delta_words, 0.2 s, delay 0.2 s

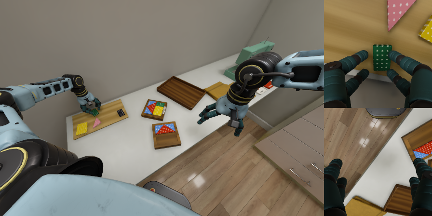R 214 352 220, 0 100 0, -92 0 38, 112, tips 19 -66 131, 19 66 131, -19 66 131, -19 -66 131. L -452 552 457, 0 100 0, -71 0 -71, 31, tips 19 24 131, 19 -23 131, -19 -24 131, -19 24 131. Base. Camera 597, 0 76 64, 100 0 0

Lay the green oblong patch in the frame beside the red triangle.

R right 0 tipaway 0 L left 1 down 13 away 1 open 1t500500500i500500500m500500500r500500500 B500500500
